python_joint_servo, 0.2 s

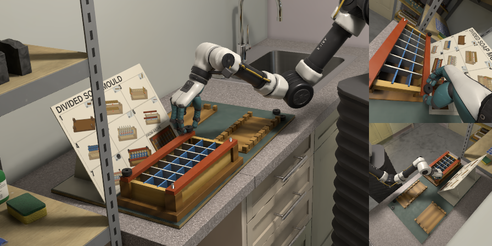R joints 26 17 99 22 -89 -7, 548 -302 113, 0 -1 -100, 98 20 0, 31, tips 15 24 125, 24 70 126, 6 70 125, -10 40 65, -22 40 58. Torso joints 451. Base. Camera 1240 1172 815, -39 -84 -39, -90 44 -6
arm.servo_j([0.459, 0.289, 1.735, 0.389, -1.545, -0.123])
arm.gripper.move(0.031)
arm.move_thumb(0.015, 0.024, 0.125)
arm.move_index(0.024, 0.070, 0.126)
arm.move_middle(0.006, 0.070, 0.125)
arm.move_ring(-0.010, 0.040, 0.065)
arm.move_little(-0.022, 0.040, 0.058)
torso.move(0.451)
base.move(0.000, 0.000, 0.000)

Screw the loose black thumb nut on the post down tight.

arm.servo_j([0.549, 0.403, 1.597, 0.800, -1.619, -0.576])
arm.move_ring(-0.010, 0.040, 0.066)
arm.move_little(-0.022, 0.039, 0.059)
